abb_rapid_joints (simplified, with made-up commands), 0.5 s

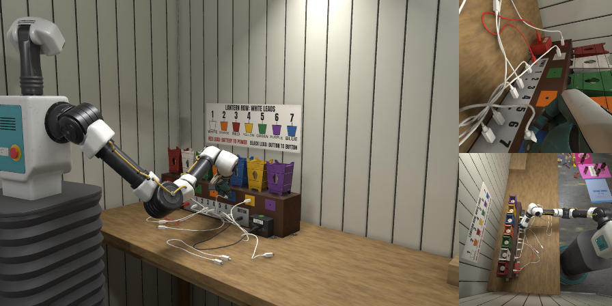R joints 24 34 91 62 -70 -85, 582 -368 125, 61 -17 -78, 28 96 0, 0, tips 16 36 124, 17 56 125, 7 45 63, -10 43 56, -22 42 51. Torso joints 415. Base. Camera -845 -1108 530, 88 45 -14, 46 -89 0
MoveAbsJ [24.0,34.1,91.3,61.6,-70.3,-85.4], v10, fine, tool0;
g_MoveTo 0.0;
Set_thumb [16.1,35.7,124.0];
Set_index [17.2,56.3,125.4];
Set_middle [6.7,44.9,62.5];
Set_ring [-9.8,42.5,56.0];
Set_little [-21.7,41.6,51.0];
Set_torso [415.3];
Set_base [0.0,0.0,0.0];

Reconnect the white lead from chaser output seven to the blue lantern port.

MoveAbsJ [25.7,33.2,88.9,60.6,-70.2,-86.6], v20, fine, tool0;
g_MoveTo 0.5;
Set_thumb [18.3,59.6,114.0];
Set_index [20.0,32.4,114.3];
Set_middle [6.6,44.9,62.5];
Set_ring [-9.9,42.7,55.7];
Set_little [-21.1,40.8,51.5];
Set_base [0.1,0.0,0.0];
